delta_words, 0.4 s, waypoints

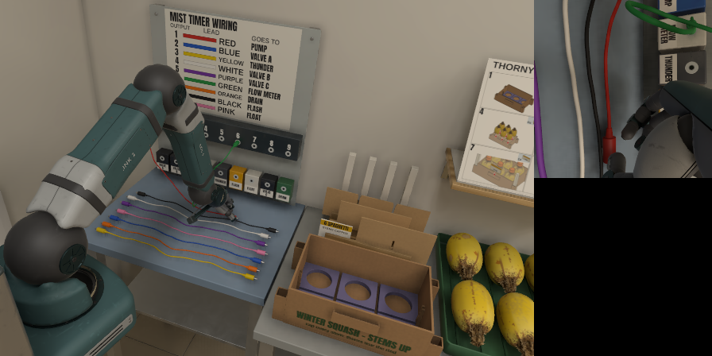R -40 765 1013, 58 80 15, -24 0 97, 9, tips 18 30 107, 18 65 108, 6 43 74. Camera 779, 4 52 85, 100 -9 0

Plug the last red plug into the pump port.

R down 14 tipleft 1 close 1t499501499i500500500m500500500
